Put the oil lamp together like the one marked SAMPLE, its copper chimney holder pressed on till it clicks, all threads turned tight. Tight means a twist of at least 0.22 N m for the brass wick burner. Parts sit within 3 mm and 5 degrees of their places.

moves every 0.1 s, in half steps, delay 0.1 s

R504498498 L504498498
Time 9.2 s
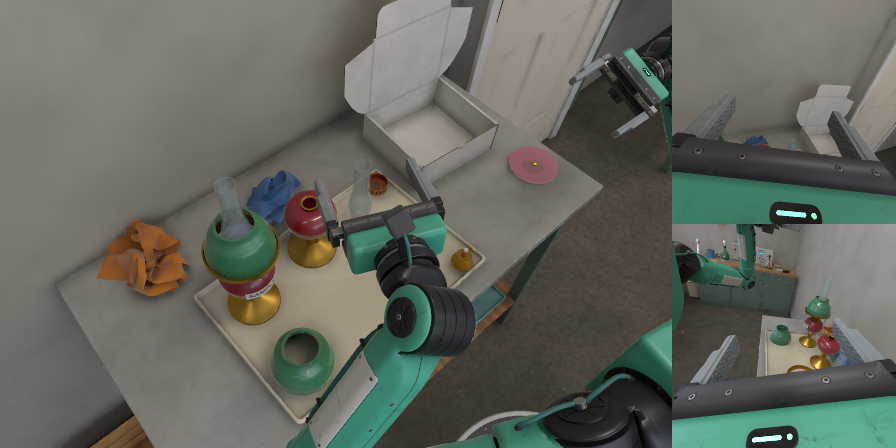C554 R616665432418507443444465575110e705735429 L511631364473508596596498527110e487702275

R504494498 L504494498
R504482498e498484501 L503482497e500486500
R502466499e497468499 L503466497e501472502
R501452497e498454501 L503452497e501456502
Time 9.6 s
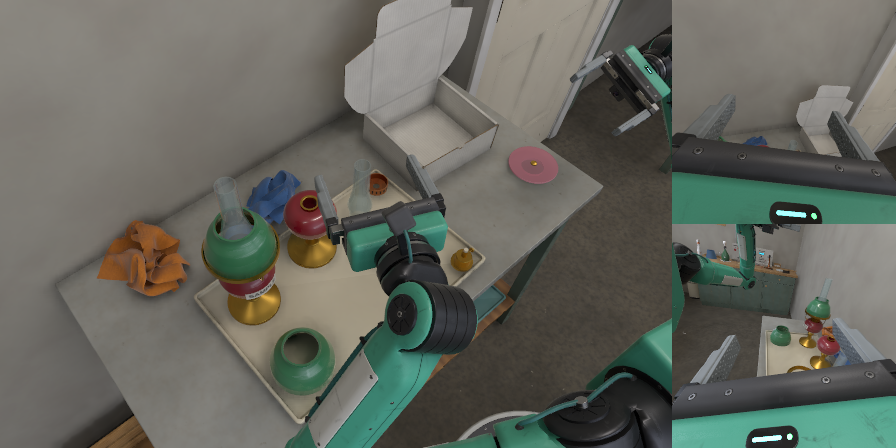C554 R616661432418507443444465575110e705731429 L511628364473508596596498527110e487699275

R503444497e497448503 L504444498e497442497
R504446498e497450503 L504444498e498444496
R504450498e498452501 L504448498e500450500
R502452499e498454501 L504450498e500454500
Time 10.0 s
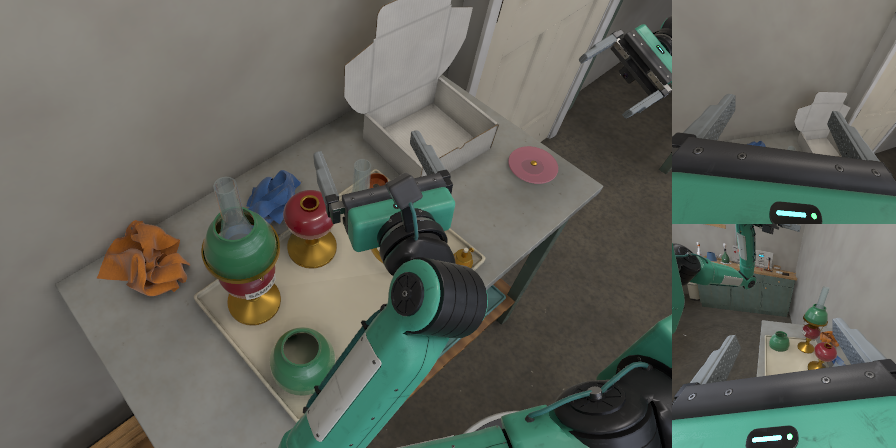C554 R616651432418507443444465575110e705721429 L512617364473508596596498527110e487687275

R502452499e498454501 L502452499e500454500
R504454498e498454501 L501454497e500456500
R504456498e500458500 L503456497e501460502
R504462498e499460498 L504460498e502466504
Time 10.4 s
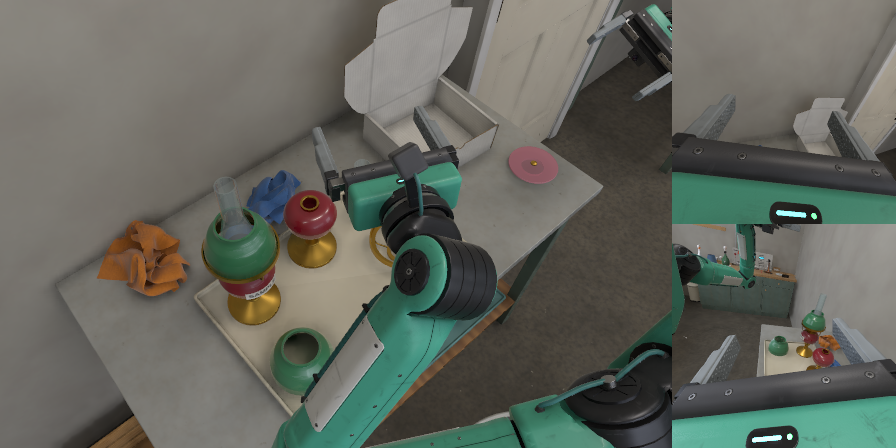C554 R616641432418507443444465575110e705711429 L511607364473508596596498527110e487678274

R504472498e501470493 L504472498e503480507
hold
L504496498
hold
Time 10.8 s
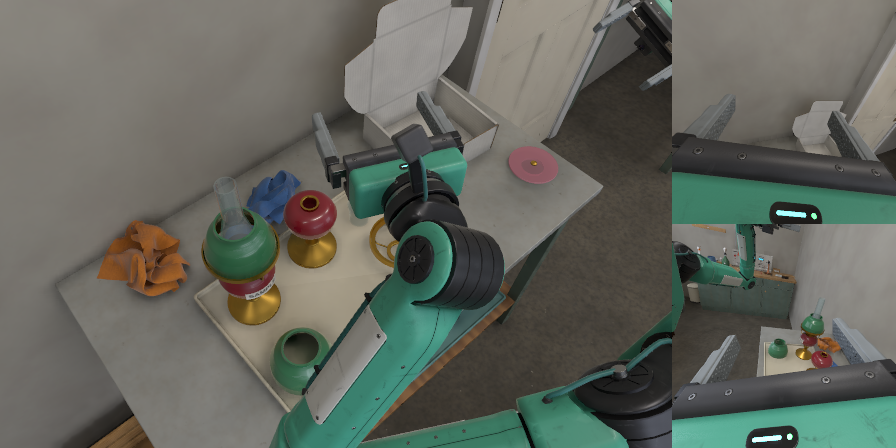C554 R616638432418507443444466575110e705708428 L512604364473508596596498527110e487675275

hold
hold
B500501501
B503507505
B509519512
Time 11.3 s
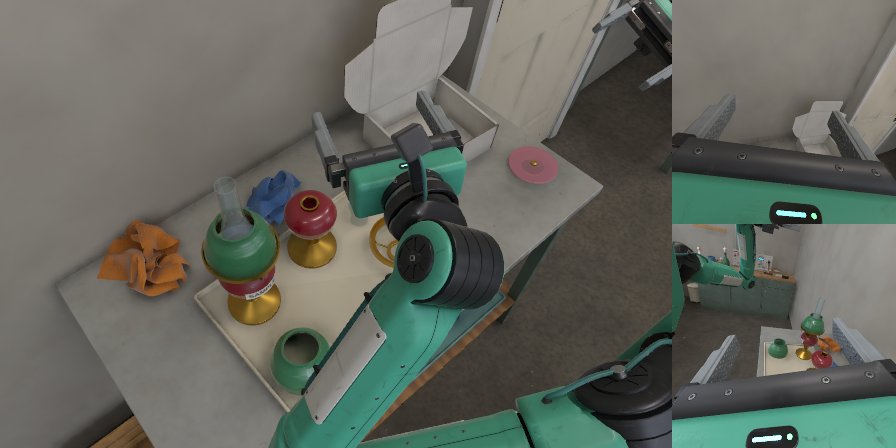C554 R616638432419507442444465575110e704708429 L511604364473508596596498527110e487675274

B515533520
B519544527
B522552533
R493496492 B524557537
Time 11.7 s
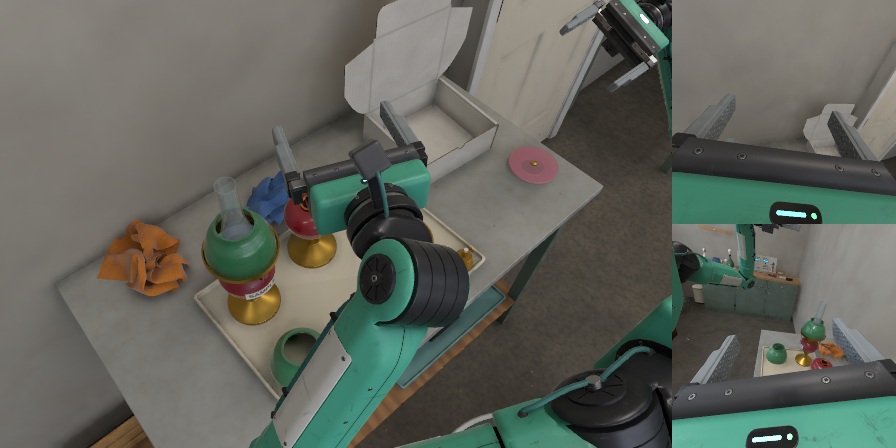C554 R592638430422507437439465572110e676707431 L492604355467508594594498533110e471676262

B525559538
B524557536
B522552533
L506498500 B518543528
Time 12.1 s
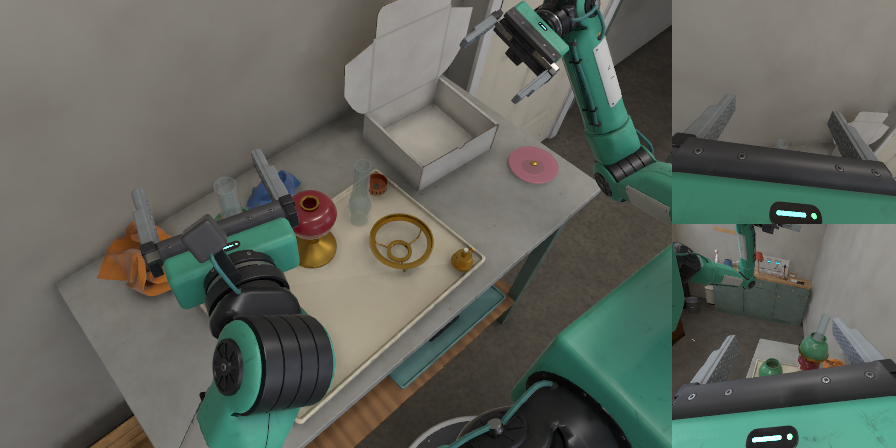C554 R552638420429507430432465565110e638707431 L461604335457508590590498543110e451675241

B514533522
B509521514
hold
hold
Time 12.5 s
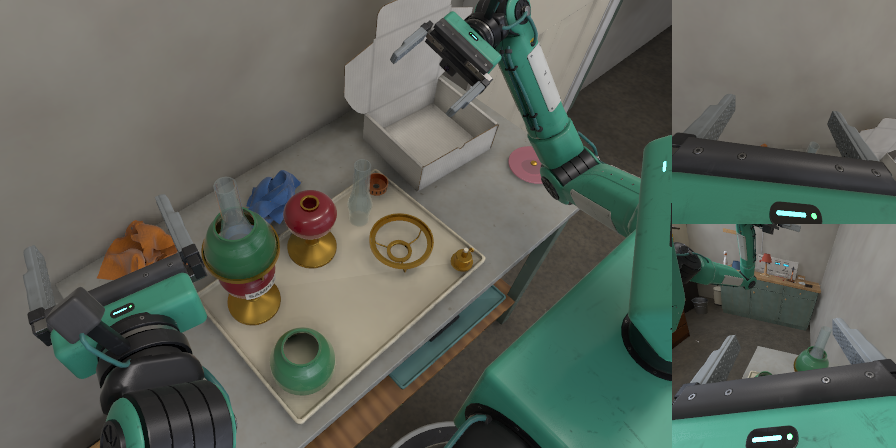C554 R532638413433507426428466561110e622708430 L446604323453508588588498548110e443674231

hold
hold
hold
hold
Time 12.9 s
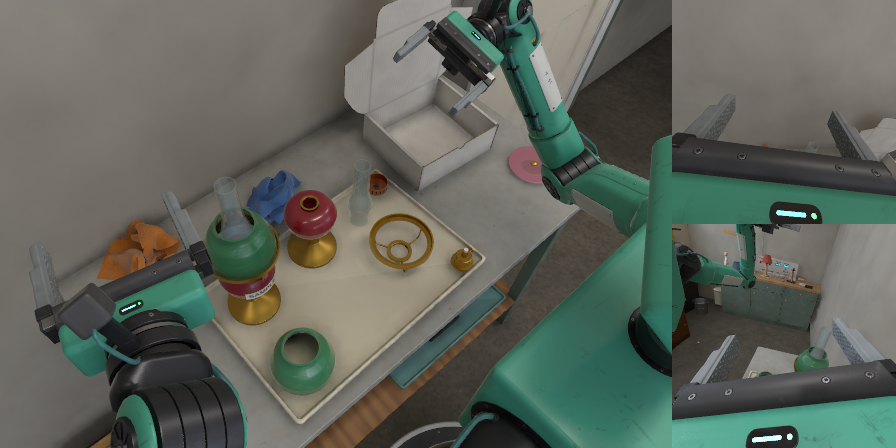C554 R535638414433507426429465561110e622707430 L448603325453508588588498548110e444675232

hold
hold
hold
hold
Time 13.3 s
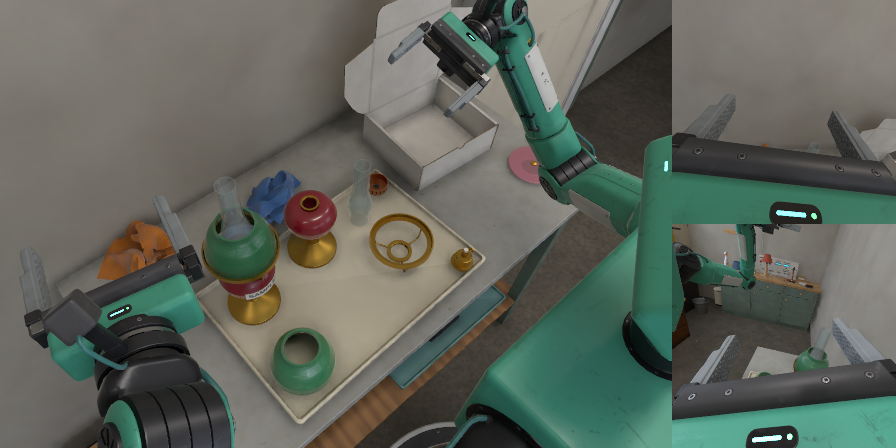C554 R534638414433507426428465561110e622707430 L447604324453508588588498548110e444675232

R510504509497502497500
R517512521493504494500
R530536535487510488500
R540562544477516481487
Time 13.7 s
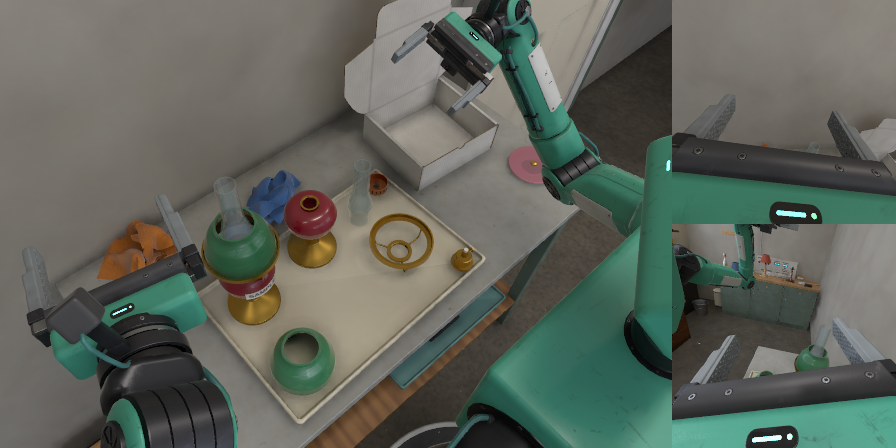C554 R536640417432507427429469563110e627709429 L447604324453508588588498548110e444675232

R546590548469524472500
R546606544462528466473
R543616537459530463500
R537616528456530462488e601530442
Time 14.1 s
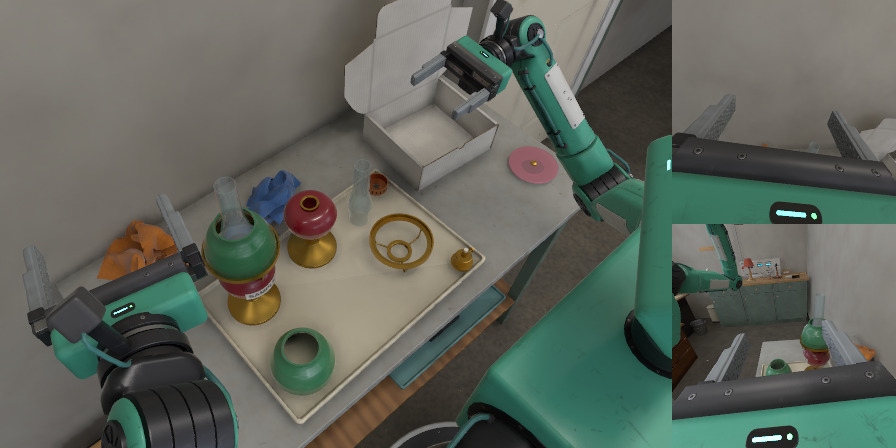C554 R544659427421507438438501579082e649717420 L447604324453508588588498548110e444675232

R532612521456530462500e591520443
R530610520458532461489e588510447
R528610517457532459500
R529610512456532460489
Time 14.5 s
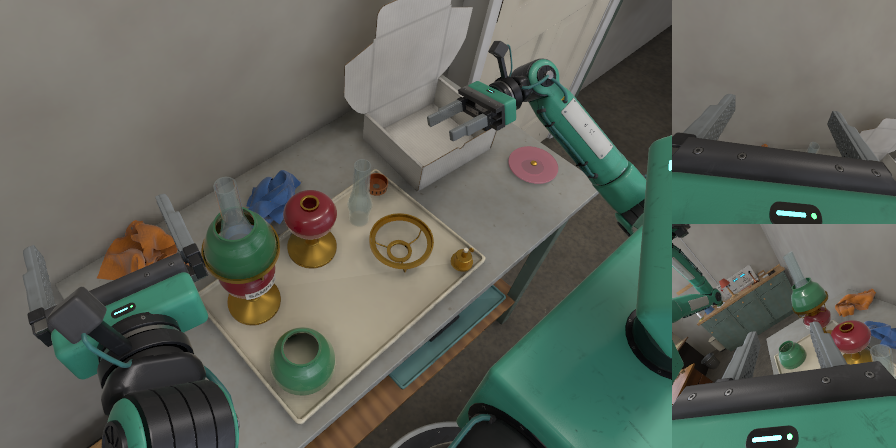C554 R550683431412514454463541583059e668720409 L447604324453508588588498548110e444675232

R529608508456532462500
R529610508458532461497
R528612506458532461500
R528616504456532460500e545482477
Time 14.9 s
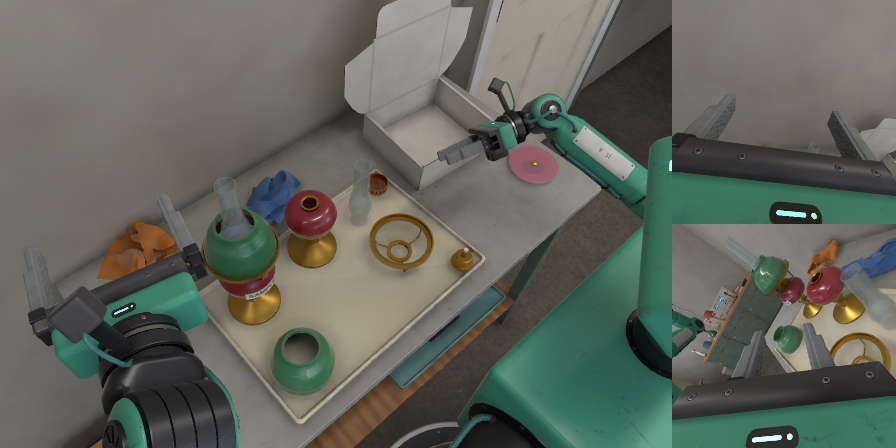C554 R556706434409527469498572570045e683716401 L447604324453508588588498548110e444675232

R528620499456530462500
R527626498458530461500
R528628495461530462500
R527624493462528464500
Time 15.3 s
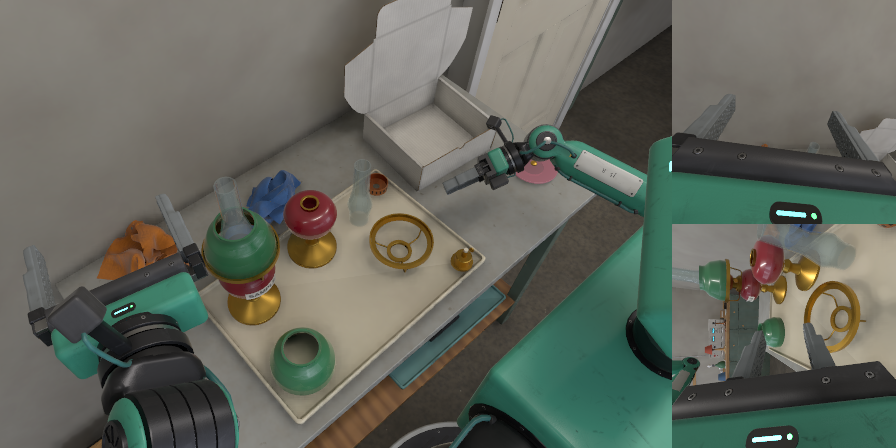C554 R561732434413545477533585541045e689713398 L447604324453508588588498548110e444675232

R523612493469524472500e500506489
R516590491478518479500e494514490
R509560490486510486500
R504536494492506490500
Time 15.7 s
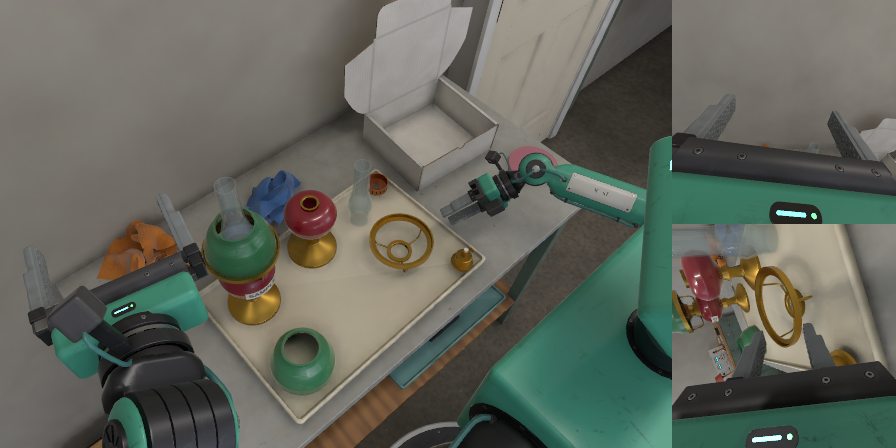C554 R565754432420556480554583517045e689715396 L447604324453508588588498548110e444675232

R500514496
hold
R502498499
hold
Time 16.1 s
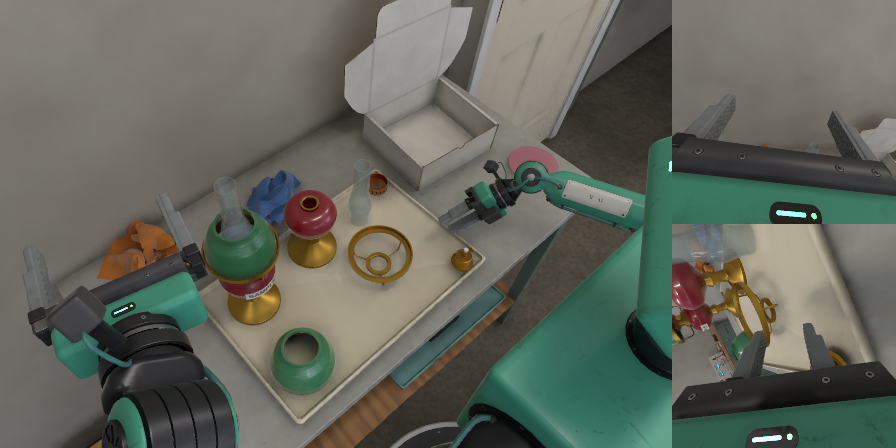C554 R565757432421558480556581514045e689715396 L447604324453508588588498548110e444675232

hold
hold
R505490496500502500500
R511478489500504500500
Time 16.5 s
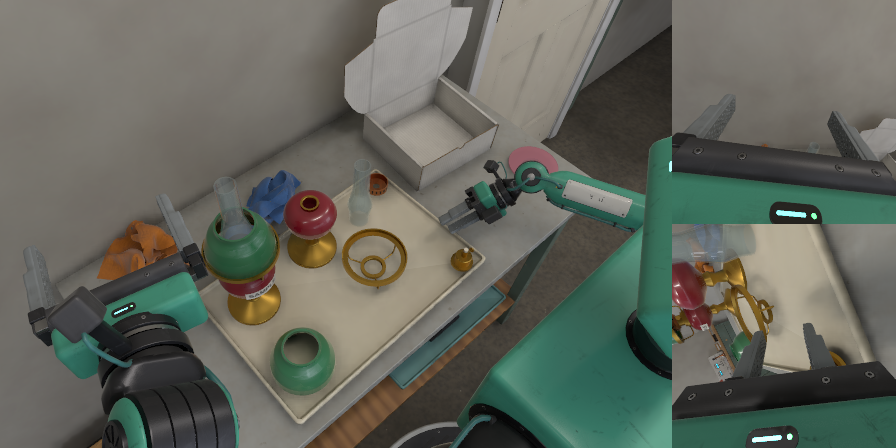C554 R565757432421558480556581514045e689715396 L447604324453508588588498548110e444675232

R514460475501510502500
R516448459501518502500
R513438436500526500500e549468467
R504436419500532500500e540488449
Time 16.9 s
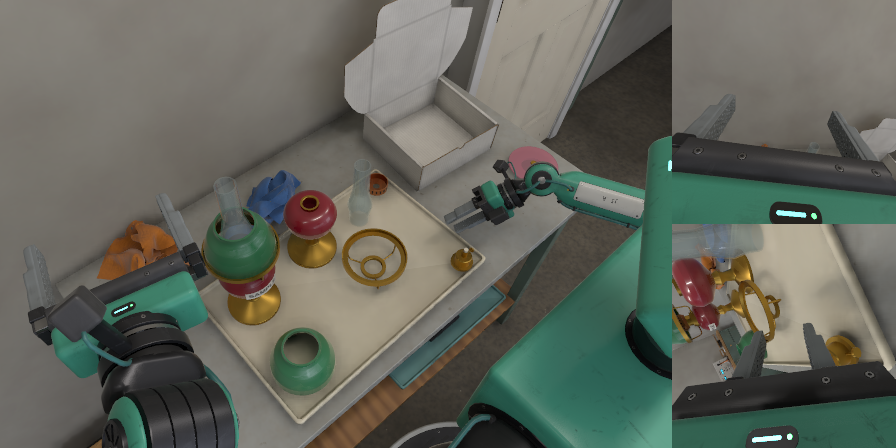C554 R568749426419558488557582509045e698708392 L447604324453508588588498548110e444675232

R483458410498536501500e506546413
R463490414498540501500e463600377
R447530439500540500500e425624364
R440558468501534502500e408610373
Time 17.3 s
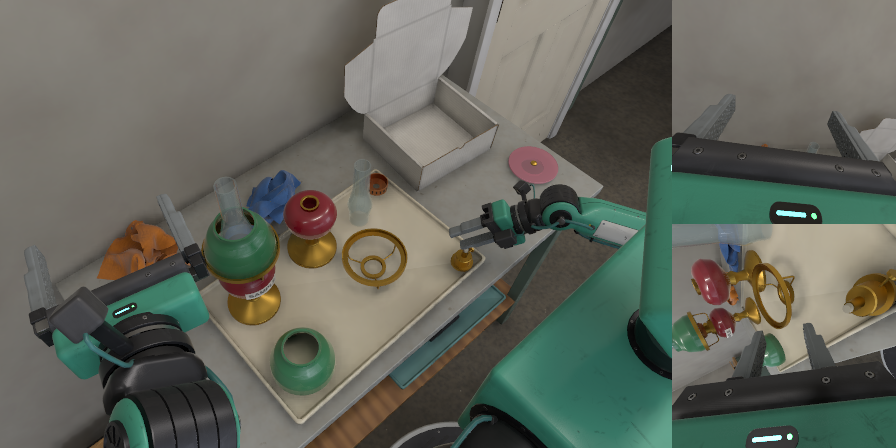C554 R564742408419558509557582493045e693724369 L447604324453508588588498548110e444675232

R442566491500526500500e411584404
R455552501500518500500e427554437
R472536505502512499500e452532466
R483520505e472518483
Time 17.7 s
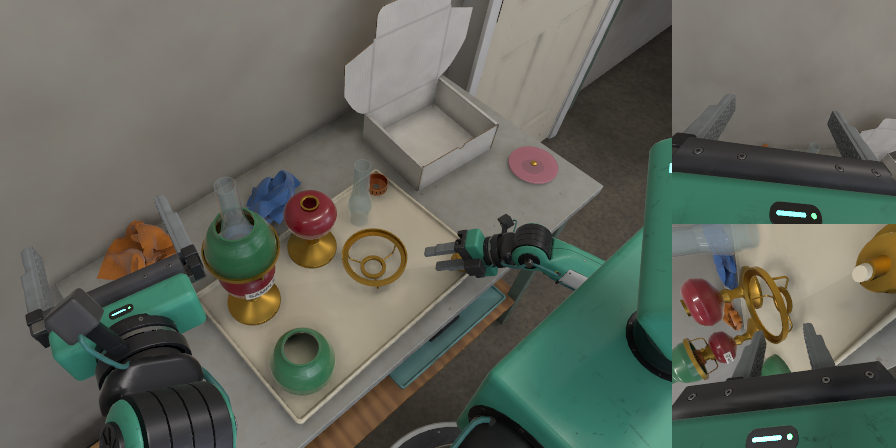C554 R552754406422558523555582483045e678737354 L447604324453508588588498548110e444675232

R493508503500502500500
hold
hold
hold
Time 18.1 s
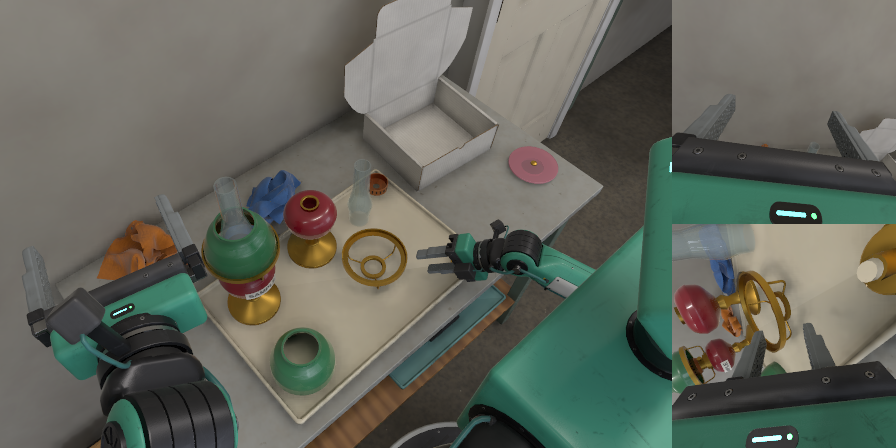C554 R550756407422558525555582483045e676738353 L447604324453508588588498548110e444675232

hold
hold
R506498500
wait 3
R498496494
R490494491
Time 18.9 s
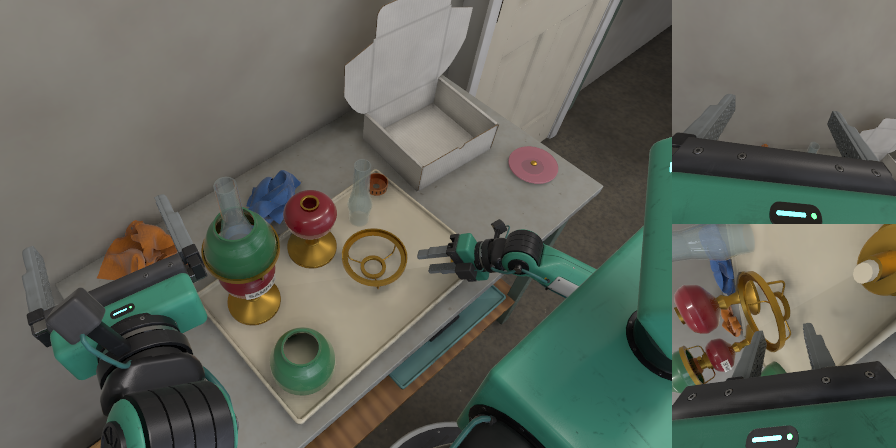C554 R551756407422558525555582483045e676738353 L447604324453508588588498548110e444675232

R477504496
R467516505
R459528510
R458532513
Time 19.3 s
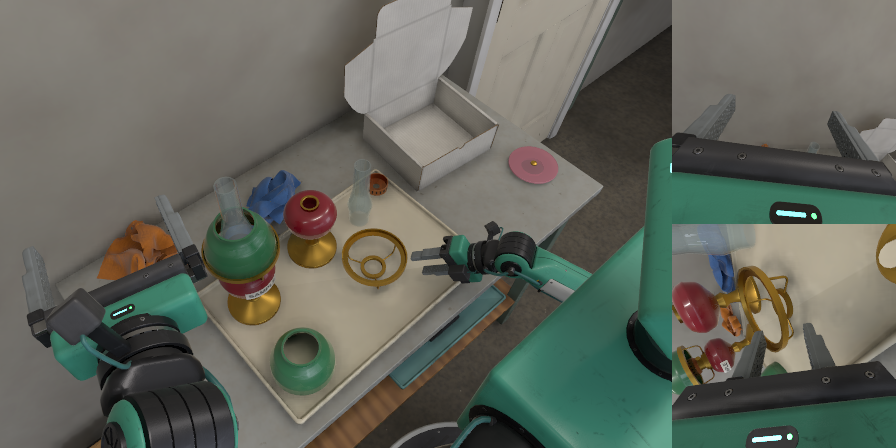C554 R545758407422558525555582483045e669741353 L447604324453508588588498548110e444675232

R462530513e462514513
R471522509e471510514
R481514506
R491508504
